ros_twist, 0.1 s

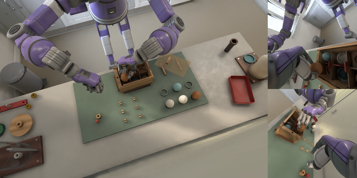R 566 -205 167, 29 -11 -95, 34 94 0, 17, tips 15 24 124, 15 69 126, 6 43 74, -10 40 66. L 511 -49 134, 33 -31 -89, 69 72 0, 19, tips 16 -24 124, 14 -71 125, 6 -45 63, -10 -43 56. Base. Camera 888 -88 825, -38 8 -92, 30 95 -4

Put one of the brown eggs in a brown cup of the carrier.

right_twist: {linear: {x: 0.000, y: 0.000, z: 0.000}, angular: {x: 0.00, y: 0.00, z: 0.00}}
right_gripper: {position: 0.017}
right_thumb: {thumb_x: 0.000, thumb_y: 0.000, thumb_z: 0.000}
right_index: {index_x: 0.000, index_y: 0.000, index_z: 0.000}
right_middle: {middle_x: 0.000, middle_y: 0.000, middle_z: 0.000}
right_ring: {ring_x: 0.000, ring_y: 0.000, ring_z: 0.000}
left_twist: {linear: {x: 0.001, y: -0.002, z: -0.047}, angular: {x: 0.00, y: 0.00, z: 0.00}}
left_gripper: {position: 0.004}
left_thumb: {thumb_x: 0.000, thumb_y: 0.000, thumb_z: 0.000}
left_index: {index_x: 0.000, index_y: 0.000, index_z: 0.000}
left_middle: {middle_x: 0.000, middle_y: 0.000, middle_z: 0.000}
left_ring: {ring_x: 0.000, ring_y: 0.000, ring_z: 0.000}
cmd_vel: {linear: {x: 0.000, y: 0.000}, angular: {z: 0.00}}
